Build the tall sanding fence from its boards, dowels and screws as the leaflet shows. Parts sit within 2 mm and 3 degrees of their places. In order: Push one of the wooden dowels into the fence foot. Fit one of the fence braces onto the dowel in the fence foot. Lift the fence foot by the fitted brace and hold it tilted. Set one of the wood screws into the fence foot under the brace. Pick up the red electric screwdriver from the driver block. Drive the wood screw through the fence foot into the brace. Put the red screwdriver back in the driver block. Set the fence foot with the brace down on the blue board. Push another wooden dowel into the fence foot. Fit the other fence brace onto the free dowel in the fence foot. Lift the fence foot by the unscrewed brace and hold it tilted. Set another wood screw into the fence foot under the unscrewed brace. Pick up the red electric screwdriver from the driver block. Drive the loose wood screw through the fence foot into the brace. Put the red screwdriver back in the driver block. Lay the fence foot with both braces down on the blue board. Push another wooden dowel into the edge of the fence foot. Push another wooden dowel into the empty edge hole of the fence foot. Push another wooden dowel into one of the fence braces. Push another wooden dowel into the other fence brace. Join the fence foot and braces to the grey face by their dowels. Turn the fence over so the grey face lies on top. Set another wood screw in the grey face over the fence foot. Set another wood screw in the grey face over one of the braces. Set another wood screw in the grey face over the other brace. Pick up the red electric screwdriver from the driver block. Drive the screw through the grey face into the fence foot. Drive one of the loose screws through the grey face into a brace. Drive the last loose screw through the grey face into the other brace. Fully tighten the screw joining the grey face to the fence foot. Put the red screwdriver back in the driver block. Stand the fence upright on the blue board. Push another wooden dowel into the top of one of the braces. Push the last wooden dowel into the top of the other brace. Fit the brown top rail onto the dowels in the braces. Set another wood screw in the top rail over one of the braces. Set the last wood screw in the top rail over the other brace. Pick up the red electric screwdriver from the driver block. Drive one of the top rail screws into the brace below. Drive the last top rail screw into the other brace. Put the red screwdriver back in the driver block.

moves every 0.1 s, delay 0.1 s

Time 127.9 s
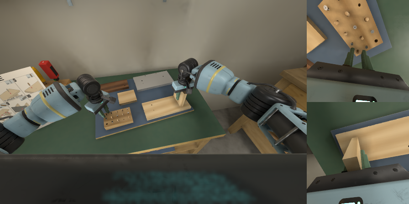C550 R541632366500600500405500468018e586568305 L432633338500600500458500409023e383582280 E500550

hold
hold
hold
hold
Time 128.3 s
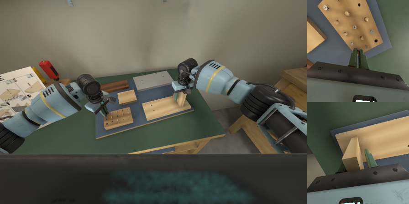C550 R540632367500600500405500468040e585568305 L432633338500600500458500409006e384582280 E500550

hold
hold
R501478500 L500488500
R501456500 L502477500
R501444500 L513472504501504500500
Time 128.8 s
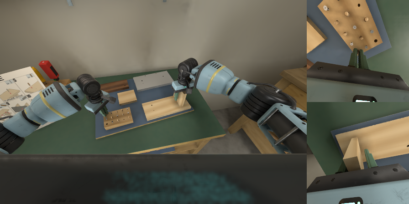C550 R540629366500600500405500468040e586567305 L432631338500600499458499409006e383581280 E500550

R503450496 L527477508500510500500
R516462487 L539486512500514500500
R530475477 L546495515500516501500
R539486470 L550500515500517501500
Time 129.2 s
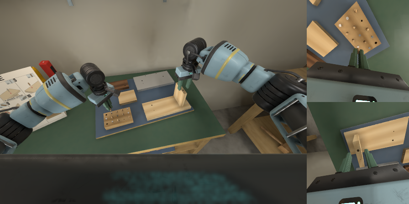C550 R543608364500600500405500468040e593558305 L442622341501600500447500415006e390579288 E500550

R541488468 L550499515501518500500
R541491467 L549500515501517500500
R541491467 L549500515501517500500
R541491468 L549500516501517500500
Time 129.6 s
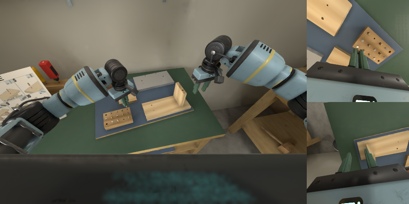C550 R560602351500600500405500468040e612556295 L464622348500600500427500432006e407578298 E500550

R539491470 L549500516501517500500
R525495480 L549500515501518500500
R509498492 L547502515501517500500
L539513513500514500500
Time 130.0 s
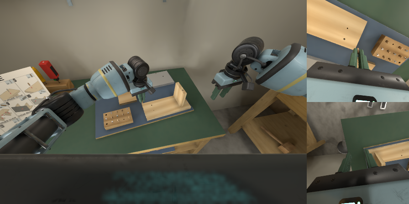C550 R575599339499600500405499468040e626554282 L485622355500600500411500454006e427575305 E500550

L529522510500510500500
L516518506501506500500
L505507502
L500502500
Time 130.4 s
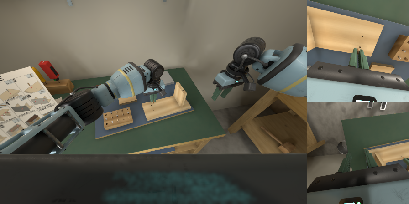C550 R575599338499600500405499468040e626554282 L498629359500600500405500469006e443573306 E500550

R500500500
hold
hold
hold
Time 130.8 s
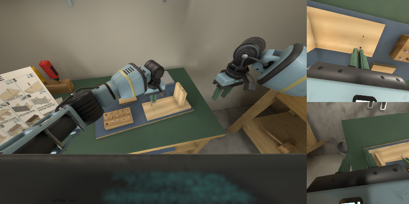C550 R575599338499600500405499468040e626554282 L498630359500600501405500469006e443574306 E500550

hold
L497502500500499500500
L495504500500498501500
L495505499499498501500
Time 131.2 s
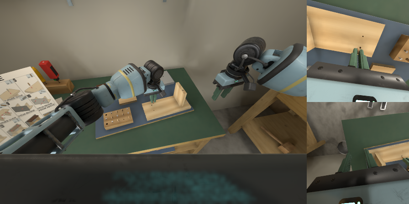C550 R575599338499600500405499468040e626554282 L498630359500600500405500468006e443574306 E500550

L495505499499498501500
L496504500
hold
L499501500
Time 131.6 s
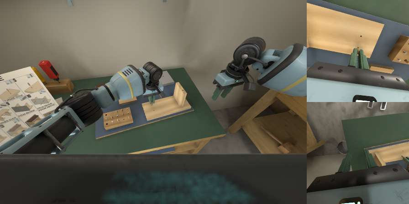C550 R575599338499600500405499468040e626554282 L496632359499600499406499466006e442575305 E500550

hold
hold
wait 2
L500501501500500501500
L500503501
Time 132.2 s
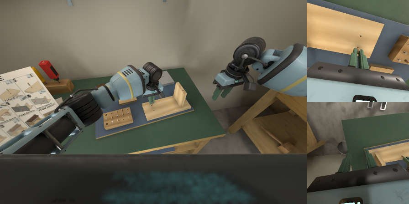C550 R575599338499600500405499468040e626554282 L496632359499600499406499466006e442575305 E500550

L500507501
L500510500
L500508500
hold
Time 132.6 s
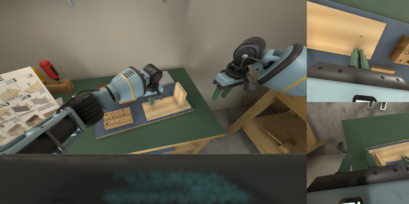C550 R575599338499600500405499468040e626554282 L496635359498600500406498466006e443575305 E500550

hold
hold
hold
hold
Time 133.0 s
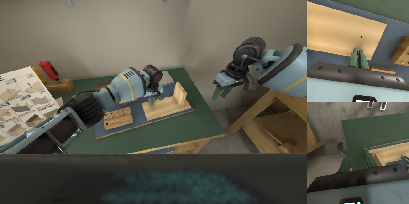C550 R575599338499600500405499468040e626554282 L496636359498600500406498466006e443576305 E500550

L500499500500500501510
hold
hold
hold
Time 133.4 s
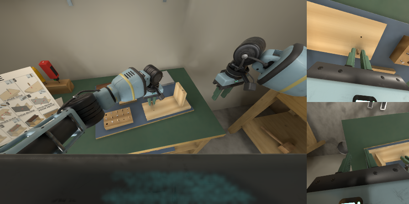C550 R575599338499600500405499468040e626554282 L496636359497600500406497466016e443576305 E500550

L500498500
L500493500
L500489500
L500487500
L500490500
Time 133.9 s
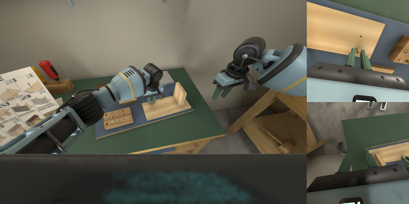C550 R575599338499600500405499468040e626554282 L496633359497600499406497466016e443575305 E500550

hold
hold
L500500500500500500484
L500500500
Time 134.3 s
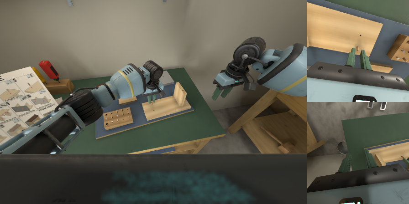C550 R575599338499600500405499468040e626554282 L496631359497600500406497466016e443574306 E500550

hold
hold
L500501500
L500505500
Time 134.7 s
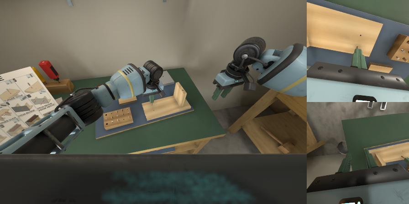C550 R575599338499600500405499468040e626554282 L496631359497600500406497466000e443574306 E500550

L500510500
L500512500
L500511500
L500516500
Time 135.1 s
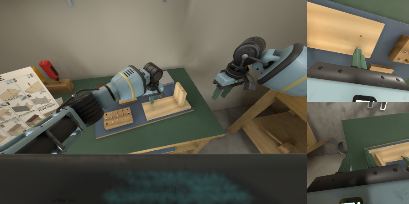C550 R575599338499600500405499468040e626554282 L496633360498600500406498466000e443575306 E500550

L499518500
L499516500
L499515500
L499509499e497502501
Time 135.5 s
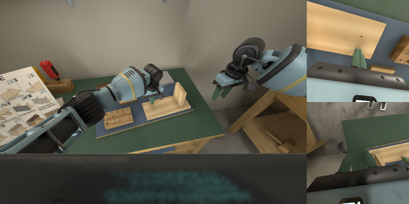C550 R575599339499600500405499468040e626555283 L496635360498600500406498466000e444575306 E500550

L499503499e495499502
L499502499e497500500
hold
hold
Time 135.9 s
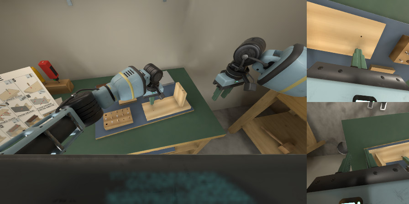C550 R575599338499600500405499468040e626555281 L496634359498600500406498466000e443575305 E500550

hold
L495489502500495500500
L488478504500488500521
L475481509501477499500
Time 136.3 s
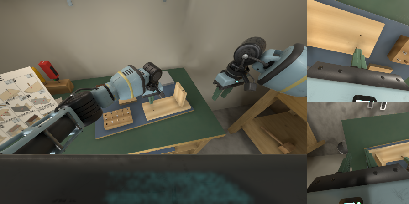C550 R575599338499600500405499468040e626554281 L494631359497600500408498461000e442574305 E500550

L464495513501466499540
L457501516501460499529
L457501516501459498540
L457501515501459499530
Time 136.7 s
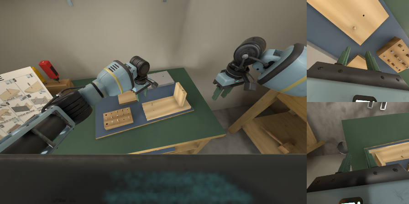C550 R575599338499600500405499468040e626554282 L479628365498600500439499421053e433574306 E500550

L458501515501459499540
L458501516501459499533
L458503516501460499521
L462511514500464499500
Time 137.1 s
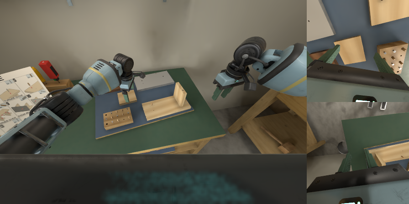C550 R575599338499600500405499468040e626554282 L460628372499600500496500400110e425575305 E500550

L468517512500470499500
L482513507500482500500
L494505503501494500500
hold
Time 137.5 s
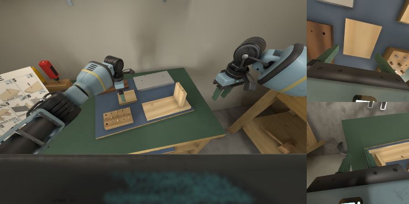C550 R575599338499600500405499468040e626554281 L449633376500600500532500405110e423575304 E500550

L500501499
hold
hold
hold
L500507499499499500500
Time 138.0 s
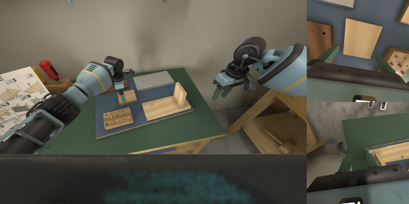C550 R575599338499600500405499468040e626554282 L449634376500600501532501405110e422576304 E500550

L499513497499498500500
L499516497
L499514499500499499500e500502499
L500514500
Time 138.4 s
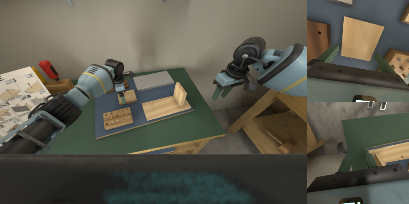C550 R575599338499600500405499468040e626554282 L449638375500600500534500406110e423577303 E500550

L500512500500500500500
L501509499
hold
hold
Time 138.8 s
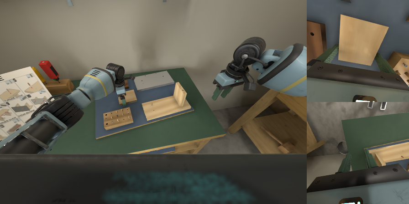C550 R575599338499600500405499468040e626554282 L449643375500600499534499406110e424578303 E500550

L500500500500500500460
L500500500500500500460
L500500500500500500460
L500500500500500500460
L500500500500500500490
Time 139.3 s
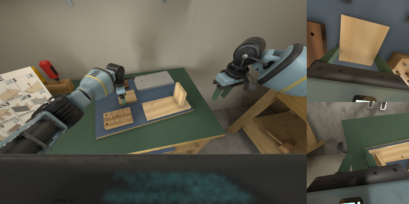C550 R575599338499600500405499468040e626554282 L449643375500600499534499406100e424578303 E500550

L500500500500500500490
L500500500500500500490
hold
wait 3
R486490503500516501500 L505478499502499498500
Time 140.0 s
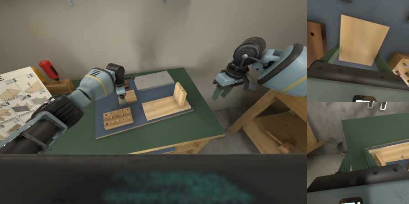C550 R575599338499600500405499468040e626554282 L449643375500600499534499406100e424578303 E500550

R473480506499531502503 L510459497505498496500
R467475507499537503500 L519461494511496491500
R468478507498538503500 L529479489514494487500
R468482507498538503500 L534487488516494484500
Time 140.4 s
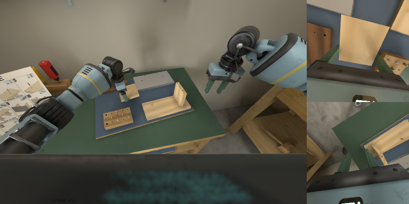C550 R565591341496600500401496512043e621553287 L455630373509599512538507408100e416579301 E500550

R468484507498538503500 L535486490517494483500
R468487507497538503500e482486516 L534486489516494483500
R468488507496537503503e482484515 L534485489516495483500
R469489507496537503500 L534485489516495483500
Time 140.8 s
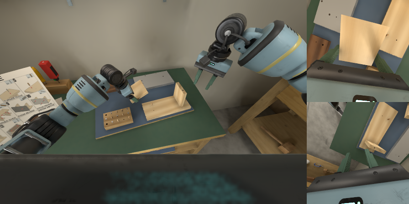C550 R551584344492600499423494563043e612549295 L469624369528589537550519416100e408589292 E500550

R468490507496538503500 L534484489516495482500
R468491507496538503500 L534484488515495482500
R468492507495537503503 L533483488515496482500
R468494507494537503500 L533483488515497481500
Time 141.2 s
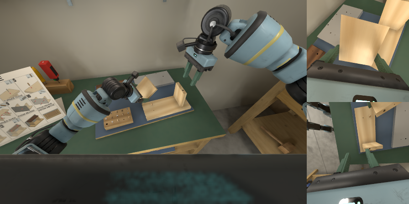C550 R537580347487599499468497595049e603546301 L484617364544568559562524426100e407600282 E500550

R468496507494537503500 L532482488515497481500e512525475
R469499507494537503500 L532482487514497481500e517525474
R469501508494537503500 L532482487514497481500
R468504507493537502500 L531482487514498481500
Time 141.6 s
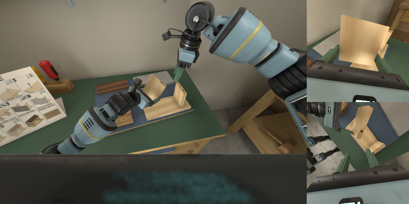C550 R523579350482598498523506597049e593545306 L498610359556539573572520434100e412610272 E500550

R470505506493535502500 L528482487514498482500
R481503504495522502500 L518488491509499488500
R493502502498509501500 L507496496504500495500
R499500501
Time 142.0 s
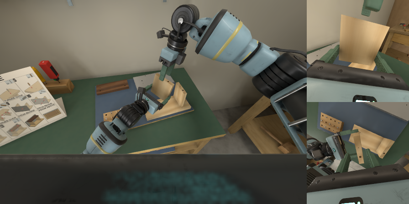C550 R513580353479598498559514579049e584546309 L507604355560514579577515439100e424620260 E500550

L500501500
hold
hold
hold
R499515500499501500500
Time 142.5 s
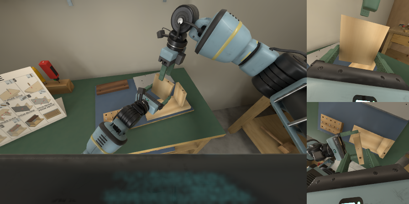C550 R513580353479598498560514579049e583546309 L507604355560514579577515438100e424620260 E500550

R498530500498502500500
R496536500
R494532500
R493530499
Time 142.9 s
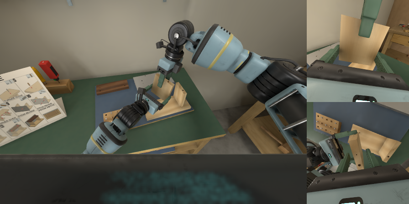C550 R511592353479598497561516578049e583551309 L507604355560514579577515438100e424620260 E500550

R494529499
R495522500
R497514500
R498507499
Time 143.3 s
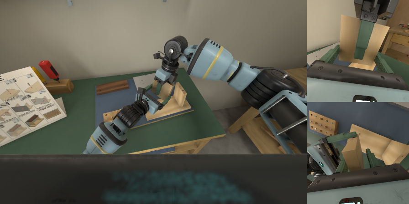C550 R509603352479598497561516578049e582557308 L507604355560514579577515438100e424620260 E500550

hold
R500500500
R500500500500500500460
R500500500500500500460
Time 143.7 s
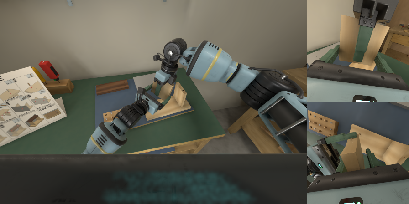C550 R509604352479598497561516578048e581558308 L507604355560514579577515438100e424620260 E500550

R500500500500500500460
R500500500500500500473
hold
hold
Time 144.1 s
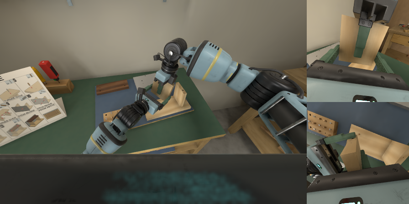C550 R509604353479598497561515578018e581558308 L507604355560514579577515438100e424620260 E500550

hold
hold
L501500501500500500510
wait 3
L492499490
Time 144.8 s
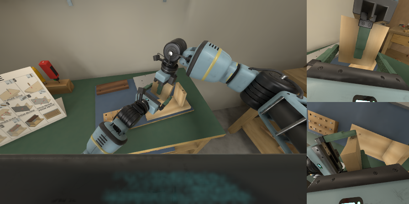C550 R509604352479598497561516578018e581558308 L508604355560514579577515438110e424620260 E500550

L478496473
L464497468497499502500
L454502477493499505500
R495505501499506497500 L449507489490500507500
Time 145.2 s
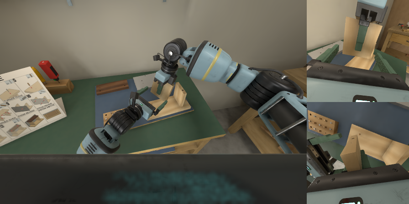C550 R509604352479598497561516578018e581558308 L499603346559516579577515439110e416621253 E500550

R486516504497518492500 L446511497488500509500
R478524505496526488500 L444512500487500510500
R476525505497528487500 L443512501487500510500
R480528504498525489500 L444511500487500510500
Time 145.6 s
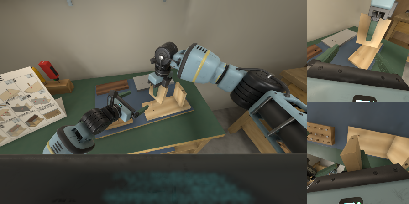C550 R504610353488599497578511561018e572558310 L476606343556536575576514436110e392610253 E500550

R486534503500520492500 L444511500487500510500
R492531502500512495500 L445511499486500511500
R497517500500505498500 L444511499486500511500
R499504500 L444510500487500510500
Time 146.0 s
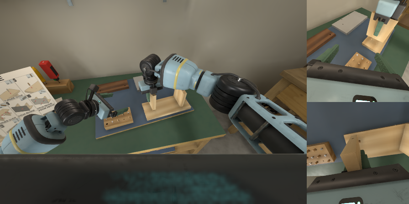C550 R497623355501600497594501535018e557562309 L452611342549558565574512434110e373593252 E500550

L444510499487500510500
L456508499490500508500
L478504499495500504500
hold
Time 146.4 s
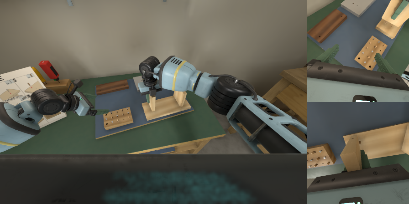C550 R497624355501600497594500534018e557563309 L430614342540574553572510432110e364578250 E500550

L500500500
hold
hold
hold
hold
